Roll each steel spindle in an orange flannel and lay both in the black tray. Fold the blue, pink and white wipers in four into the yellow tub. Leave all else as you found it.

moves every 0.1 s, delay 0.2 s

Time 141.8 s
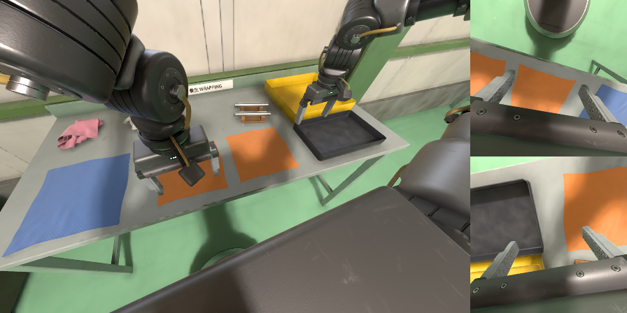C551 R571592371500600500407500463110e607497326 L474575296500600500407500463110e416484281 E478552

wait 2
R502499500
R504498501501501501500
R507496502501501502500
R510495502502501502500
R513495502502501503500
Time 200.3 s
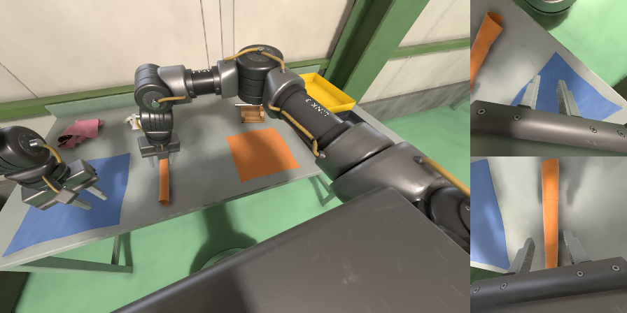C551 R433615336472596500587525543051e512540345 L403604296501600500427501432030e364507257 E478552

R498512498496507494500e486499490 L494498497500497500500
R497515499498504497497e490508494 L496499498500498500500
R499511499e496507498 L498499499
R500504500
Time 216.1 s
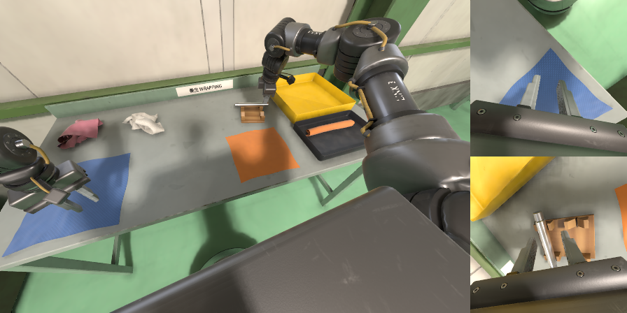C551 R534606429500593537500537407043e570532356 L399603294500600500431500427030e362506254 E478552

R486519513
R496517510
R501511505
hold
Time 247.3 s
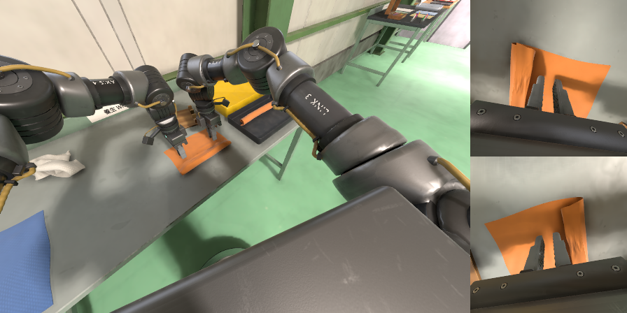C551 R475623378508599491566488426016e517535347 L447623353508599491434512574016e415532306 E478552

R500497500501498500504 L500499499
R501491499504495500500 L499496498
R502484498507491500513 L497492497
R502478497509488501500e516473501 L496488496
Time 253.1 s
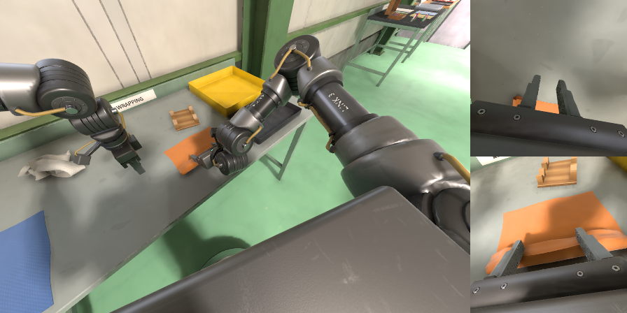C551 R467621358443553563575500567089e540540356 L418610328500600500433500575029e382517285 E478552

hold
R500502500
R499502501
R498503502
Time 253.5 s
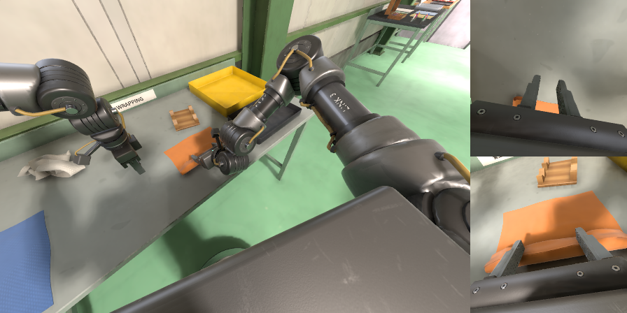C551 R467621358443552563574500567089e541540356 L418610328500600500433500575029e382517285 E478552

R496504504
R496504505
R496504505
R496504505
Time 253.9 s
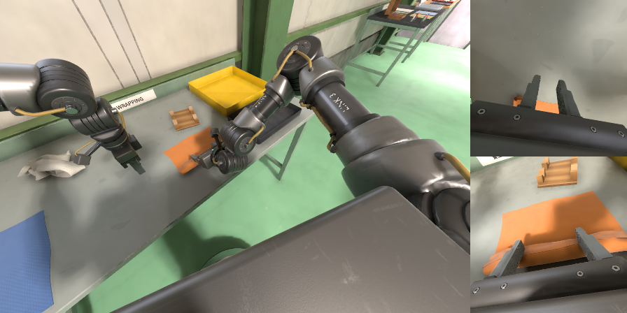C551 R466622359443552563575500567089e541540356 L418610328500600500433500575029e382517285 E478552

R495504505
R495504504
R495504504
R496503504
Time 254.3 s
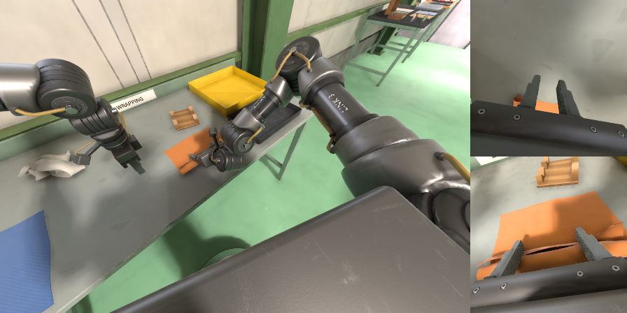C551 R464624361443552563574500567089e541541356 L418610328500600500433500575029e382517285 E478552

R496503504
R497504504
R498503503
R499502501
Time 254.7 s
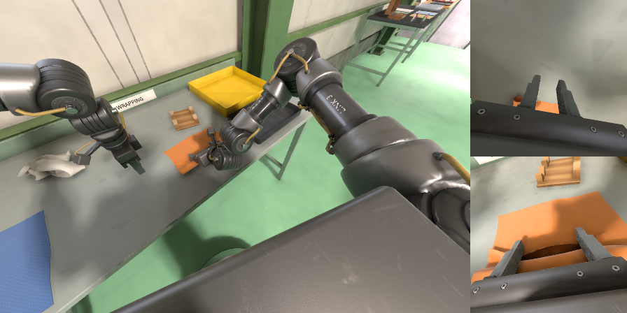C551 R462625363443553563574500567089e540541356 L418610328500600500433500575029e382517285 E478552

hold
R500501500
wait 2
R499499501e503503501
R499496502500501499500e506507502
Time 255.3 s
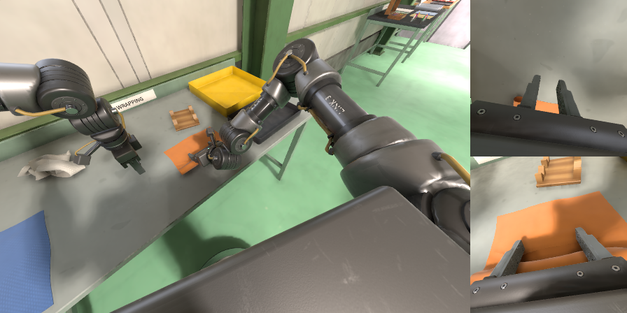C551 R462626364443553563574500567089e539542356 L418610328500600500433500575029e382517285 E478552

R500493501e508507502
R502491498e508505503
R504492495
R506492493
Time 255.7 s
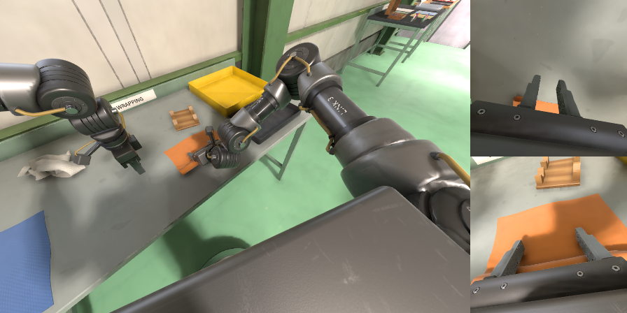C551 R462624364444553564575500566089e541544356 L418610328500600500433500575029e382517285 E478552

R506493492
R506494492
R506497493
R505499494
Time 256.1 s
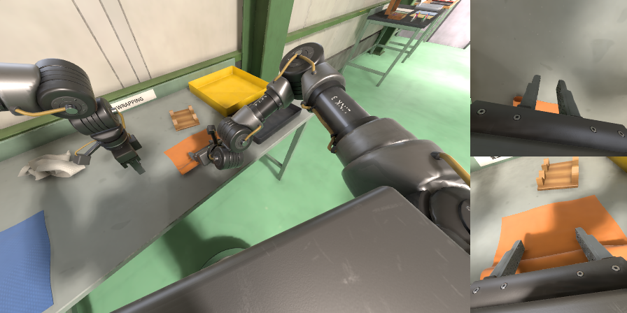C551 R464621361444553564575500566089e543544357 L418610328500600500433500575029e382517285 E478552

R504502496
R502503497
hold
R501501499
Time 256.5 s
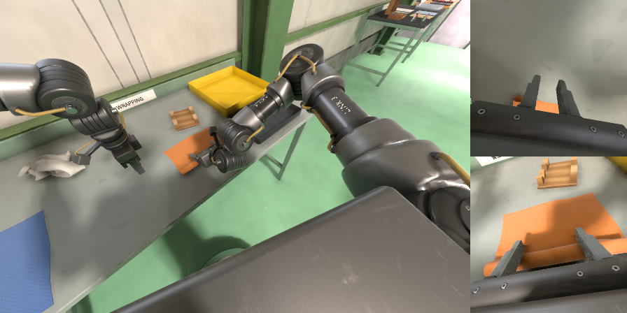C551 R466621359444553564575500566089e543544357 L418610328500600500433500575029e382517285 E478552

hold
hold
hold
R500501500499500500500
R500502499
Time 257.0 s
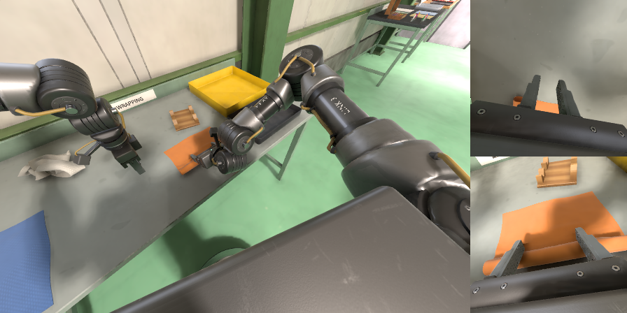C551 R466621359444553564575500566089e543545357 L418610328500600500433500575029e382517285 E478552

hold
R501501499
hold
R501501500
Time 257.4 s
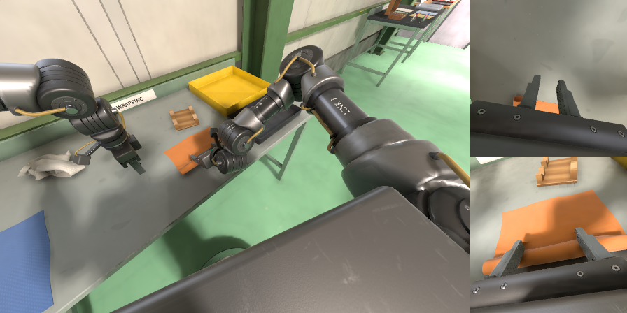C551 R466622358444554563575500566089e544545357 L418610328500600500433500575029e382517285 E478552

R500502501
R499503502
R497503503
R496504504
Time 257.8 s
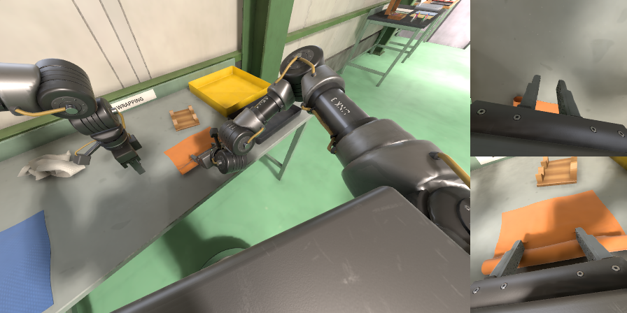C551 R466622359444553563575500566089e544545357 L418610328500600500433500575029e382517285 E478552

R495505505
R495505505
R495504505
R495504505
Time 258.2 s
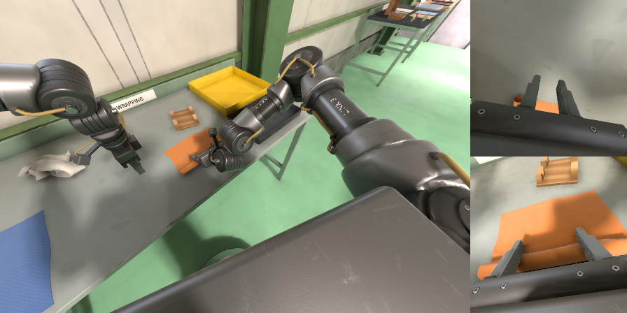C551 R465623361444553564575500566089e544545357 L418610328500600500433500575029e382517285 E478552

R495504505
R496503504
R496503504
R496503504
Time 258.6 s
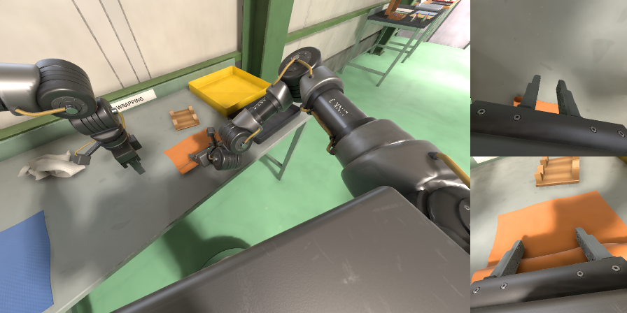C551 R463625363444554563575500566089e543546357 L418610328500600500433500575029e382517285 E478552

R496503504
R496503504
R497503503
hold
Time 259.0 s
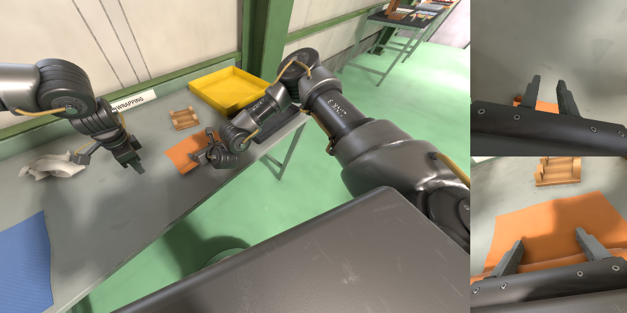C551 R461626364444554563575500566089e543546357 L418610328500600500433500575029e382517285 E478552

R499504501
hold
hold
hold
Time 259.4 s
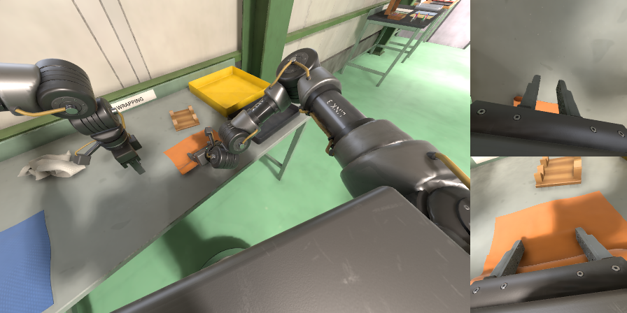C551 R461627365444553564575500566089e542547357 L418610328500600500433500575029e381517285 E478552

hold
Re514519502
Re528537503
Re533546501
Re529545497
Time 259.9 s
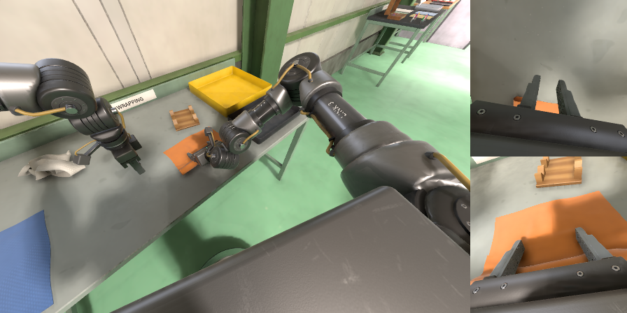C551 R461626365444553564575500566089e544549357 L418610328500600500433500575029e382517285 E478552

Re527546494
Re525546491
Re522546488
Re519544486
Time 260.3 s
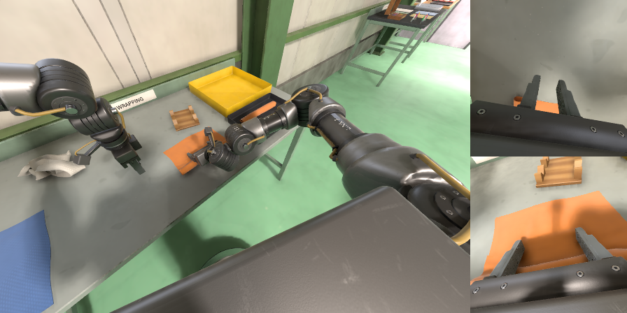C551 R461626365444553564575500566089e556567357 L418610328500600500433500575029e382517285 E478552

Re516544483
Re513544480
Re511542479
Re509540477
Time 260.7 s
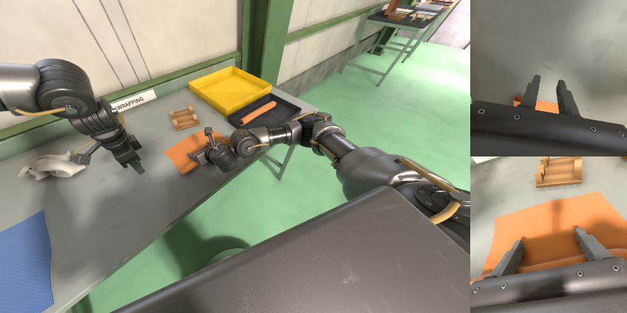C551 R460626365444553563575500566089e564586351 L418610328500600500433500575029e381517285 E478552

R500503501e506539475
Re503533477
R499501502
R499498503500500500500e500507496
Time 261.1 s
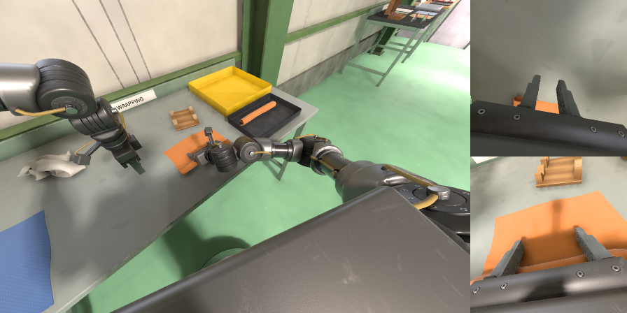C551 R460627365444553563575500566089e567603341 L418610328500600500433500575029e381517285 E478552

R500495502501500501500e502500500
R502492498502500502500
R504491494503500503500
R505492493503499503500
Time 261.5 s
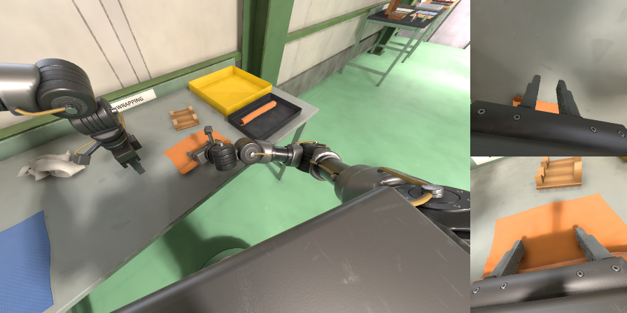C551 R461625365444552564575500566089e567607337 L418610328500600500433500575029e382517285 E478552

R506494493503500503500
R505494493503500503500
R506494493504500503500
R507495494503500503500
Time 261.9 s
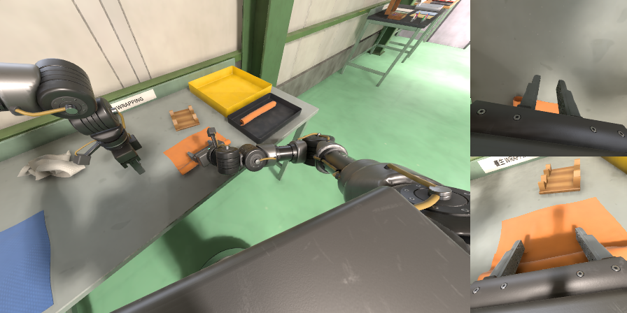C551 R462622362441547566575500567089e571601341 L418610328500600500433500575029e382517285 E478552

R507496495503500503500
R506499496
R504501498501501501500
R502502499
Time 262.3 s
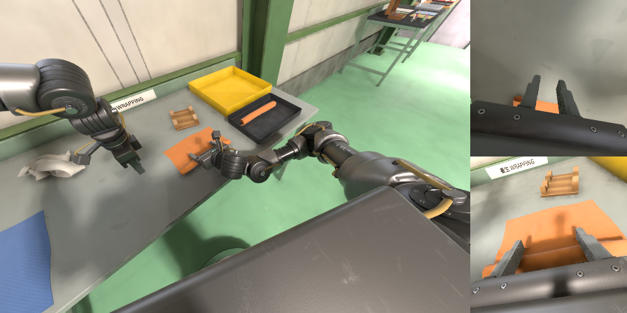C551 R465621359439542567574500567089e569593347 L418610328500600500433500575029e382517285 E478552

R500502500
hold
hold
hold
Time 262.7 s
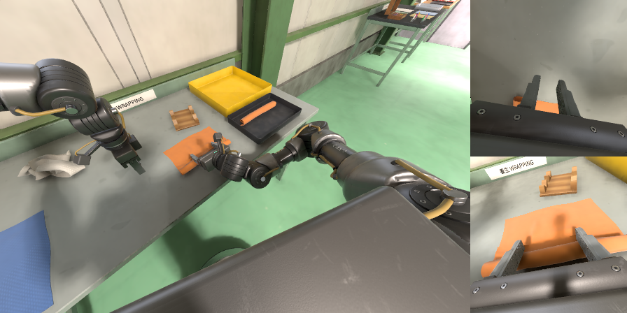C551 R466621359439541568575500566089e567593347 L418610328500600500433500575029e382517285 E478552

hold
R501500499
R501501498
hold
R501501499501500500500
R501501499
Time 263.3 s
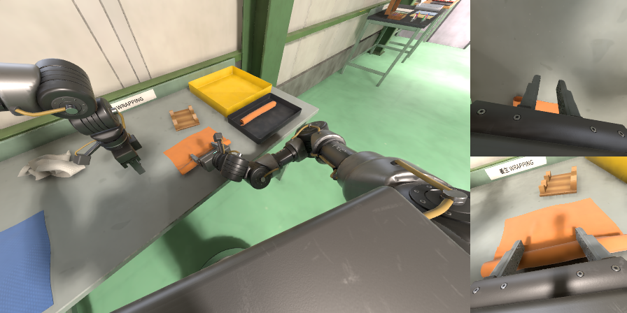C551 R466621359439541568575500566089e567594346 L418610328500600500433500575029e382517285 E478552

R501502499
R501502499
R500500500500500500500
hold
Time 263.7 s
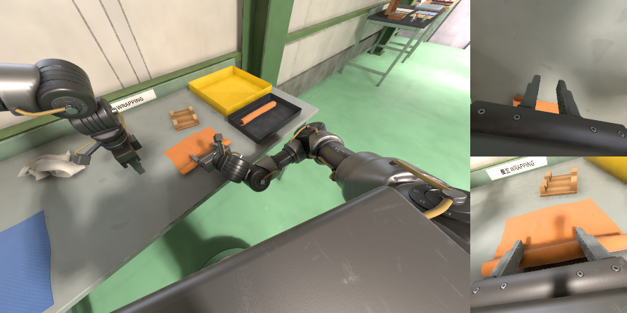C551 R466621359439540568575500567089e566594346 L418610328500600500433500575029e382517285 E478552

hold
hold
hold
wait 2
R501502500499500500500
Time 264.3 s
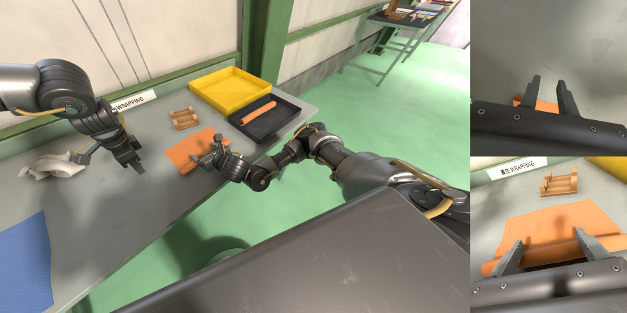C551 R466621359439540568575500567089e566594346 L418610328500600500433500575029e382517285 E478552

hold
R500502501
R498503502499501500500
R497503503
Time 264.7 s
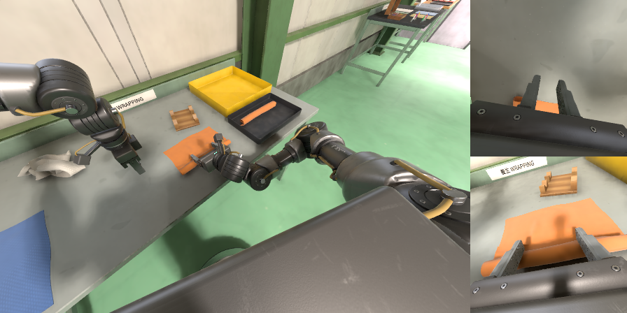C551 R466622359439540568575500567089e566594346 L418610328500600500433500575029e382517285 E478552

R496504504
R495504505
R495504505
R496505505
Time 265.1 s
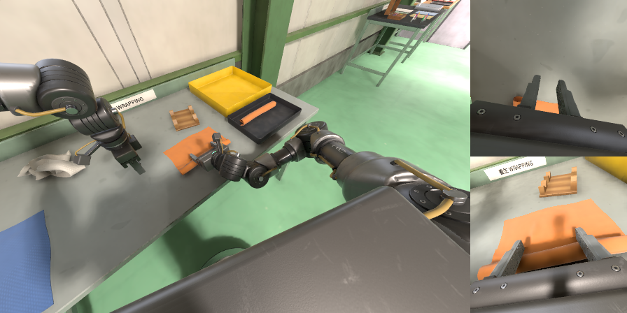C551 R465622361440541569575500566089e566594347 L418610328500600500433500575029e382517285 E478552

R496505504
R496504504
R495505504
R495505505
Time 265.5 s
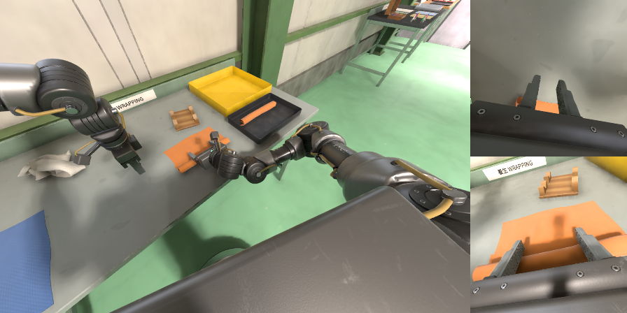C551 R463623363440541569575499566089e567593347 L418610328500600500433500575029e382517285 E478552

R495506505
R496505505
R496505504
R497505503
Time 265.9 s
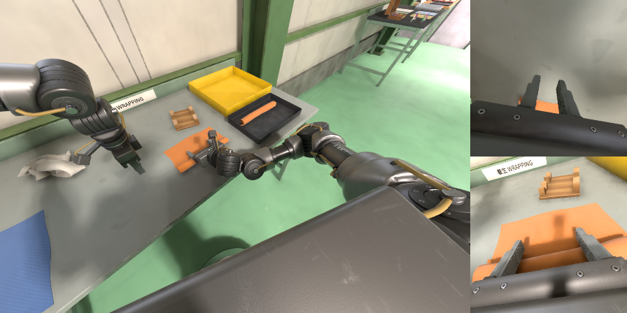C551 R461623365440541569575499566089e567594347 L418610328500600500433500575029e382517285 E478552

R497505502
hold
hold
R500503500
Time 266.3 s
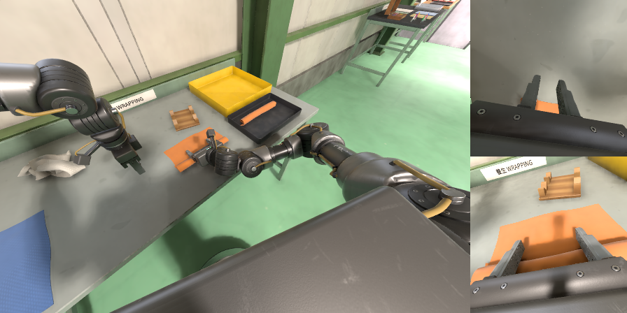C551 R460624367440541569575499566089e566594346 L418610328500600500433500575029e382517285 E478552

hold
hold
hold
R499504501
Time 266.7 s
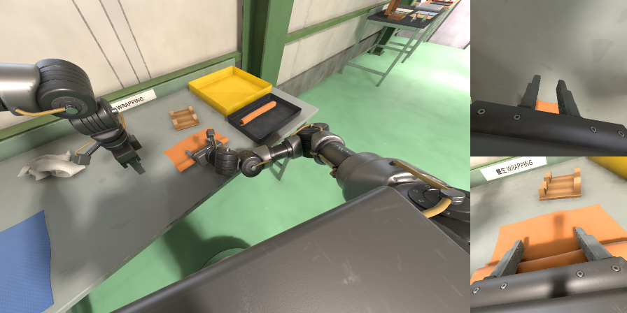C551 R459624367440541569575499566089e566594346 L418610328500600500433500575029e382517285 E478552

R498504502499499502500
R496505504
R494505506
R493506507498500501500
R494507507
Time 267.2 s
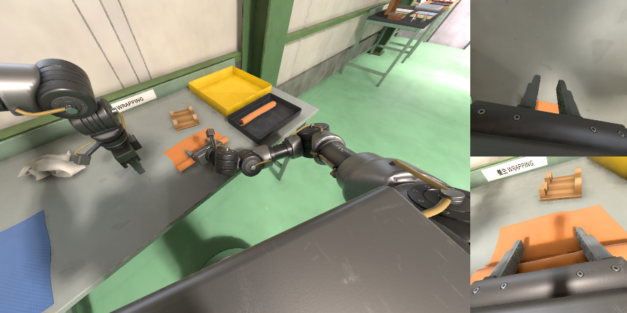C551 R459624368439540568575500567089e566594347 L418610328500600500433500575029e381517285 E478552

R494506506
R495506506
R494506507
R494506507
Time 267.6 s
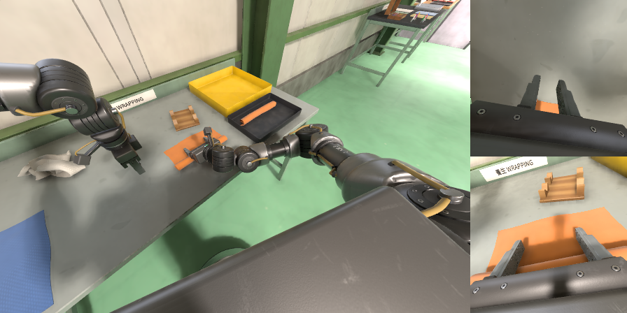C551 R456625370439541568575500567089e565595346 L418610328500600500433500575029e382517285 E478552

R496505505
R498504503
R499504502
hold
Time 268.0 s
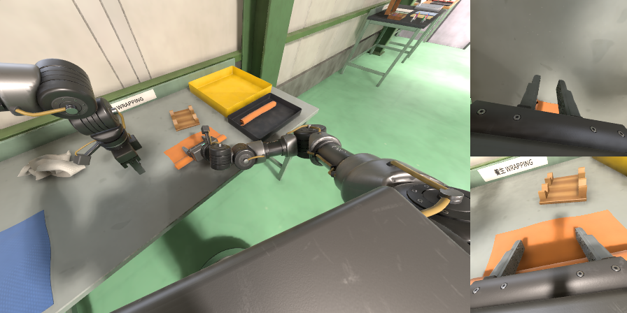C551 R454625373439541568575500567089e564595346 L418610328500600500433500575029e382517285 E478552

hold
hold
R499501501
R499498502
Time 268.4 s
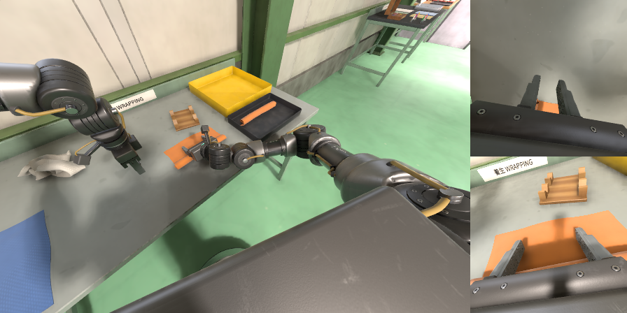C551 R453625373439541568575500567089e563595346 L418610328500600500433500575029e382517285 E478552

R501495499
R505492495500501502500
R507491492
R508493491500500501500
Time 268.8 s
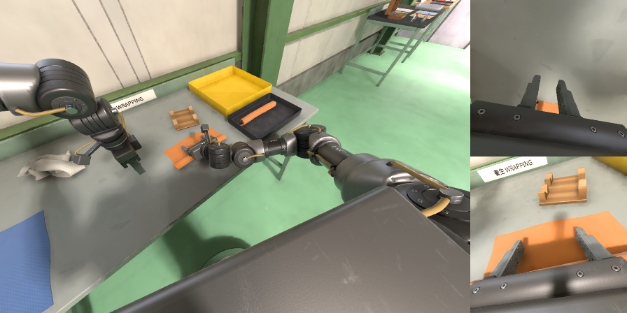C551 R454625373439541568575501567089e564595346 L418610328500600500433500575029e382517285 E478552

R508494491
R508495492
R507496492
R507497492
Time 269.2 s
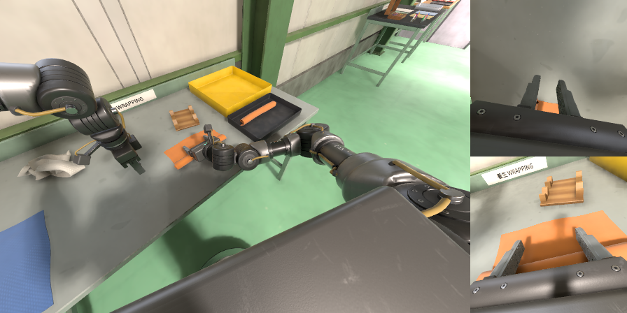C551 R457622370439540568575502566089e566594346 L418610328500600500433500575029e382517285 E478552

R505500494
R502502497
R501502499
hold
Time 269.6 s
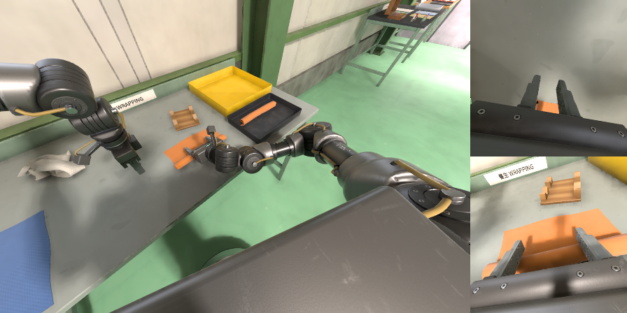C551 R460620367439540568575502566089e568593347 L418610328500600500433500575029e382517285 E478552

hold
hold
R500501500
R500502500501500499500
R500502499501500498500
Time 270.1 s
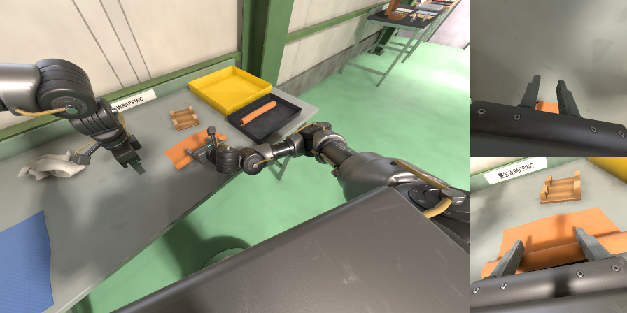C551 R460621366439540568575502566089e568593347 L418610328500600500433500575029e382517285 E478552

R501502499
hold
hold
R499502501
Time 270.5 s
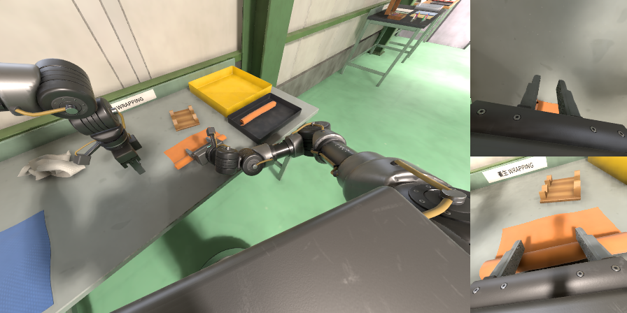C551 R460621366440541569575499566089e567593347 L418610328500600500433500575029e382517285 E478552

R498503502
R497503503
R495504505
R494505506
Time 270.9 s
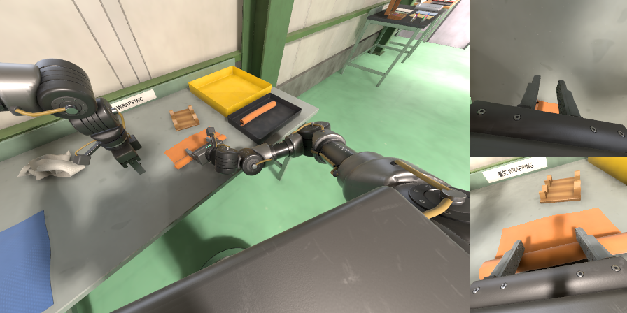C551 R460622367440540569575499566089e567593347 L418610328500600500433500575029e382517285 E478552

R494506507
R495506506
R495506506
R495506506
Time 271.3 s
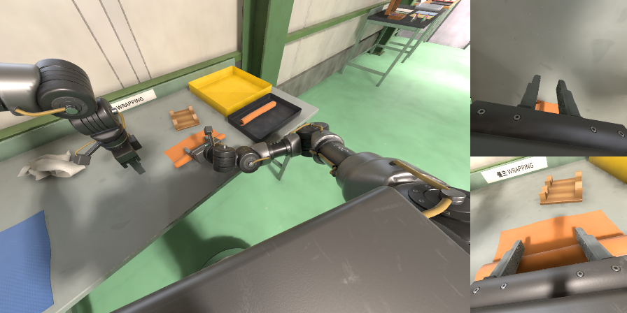C551 R457622369440540569575499566089e566594347 L418610328500600500433500575029e382517285 E478552

R494506507
R494506507
R494506507
R495506507
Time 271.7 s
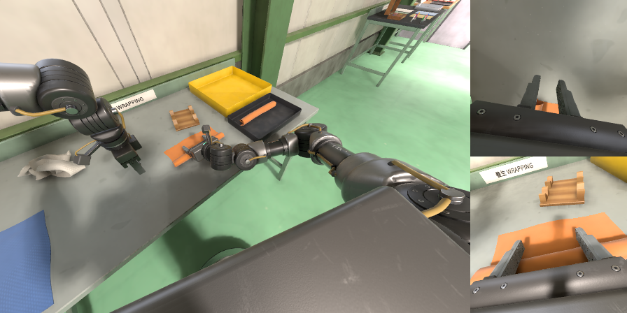C551 R455623372440540569575499566089e564594347 L418610328500600500433500575029e382517285 E478552

R495506507
R494507507
R494507508
R494507508
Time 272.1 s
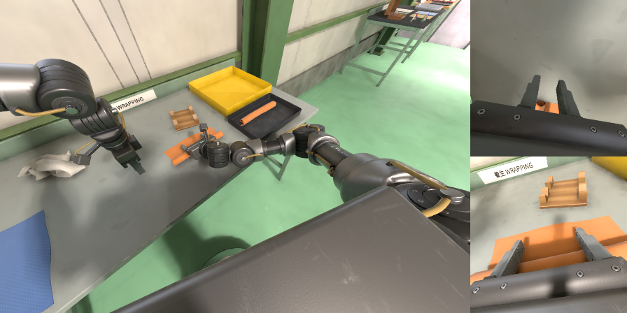C551 R452624375440540569575499566089e562595347 L418610328500600500433500575029e382517285 E478552

R494506507
R495506507
R495506507
R496506506
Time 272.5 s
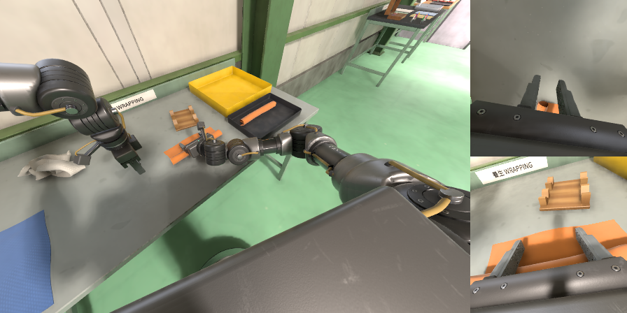C551 R449625378440541569575499566089e559595346 L418610328500600500433500575029e382517285 E478552

R497505504
R498504503
hold
hold
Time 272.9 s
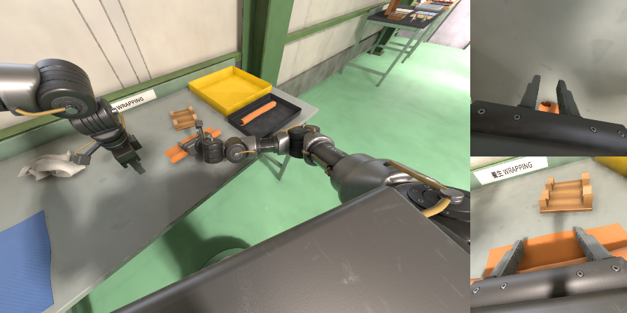C551 R448625380440541569575499566089e558595346 L418610328500600500433500575029e382517285 E478552

hold
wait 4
R500501501
R500497501499499502500
R503494498
